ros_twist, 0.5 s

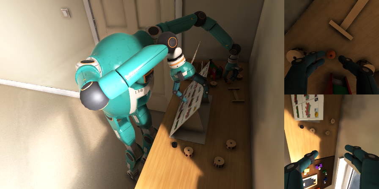R 498 -79 400, 41 13 -90, 79 45 43, 68, tips 0 -43 145, 12 42 146, -12 41 147. L 394 601 37, 0 1 -100, -39 -92 -1, 34, tips 0 26 145, 12 -25 147, -12 -25 146. Base. Camera 790 -620 907, -57 53 -62, 74 66 -11

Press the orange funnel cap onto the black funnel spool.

right_twist: {linear: {x: 0.000, y: 0.000, z: 0.000}, angular: {x: 0.00, y: 0.00, z: 0.00}}
right_gripper: {position: 0.068}
right_thumb: {thumb_x: 0.000, thumb_y: 0.000, thumb_z: 0.000}
right_index: {index_x: 0.000, index_y: 0.000, index_z: 0.000}
right_middle: {middle_x: 0.000, middle_y: 0.000, middle_z: 0.000}
left_twist: {linear: {x: -0.002, y: 0.001, z: -0.024}, angular: {x: 0.02, y: 0.00, z: 0.00}}
left_gripper: {position: 0.034}
left_thumb: {thumb_x: 0.000, thumb_y: 0.000, thumb_z: 0.000}
left_index: {index_x: 0.000, index_y: 0.000, index_z: 0.000}
left_middle: {middle_x: 0.000, middle_y: 0.000, middle_z: 0.000}
cmd_vel: {linear: {x: 0.000, y: 0.000}, angular: {z: 0.000}}
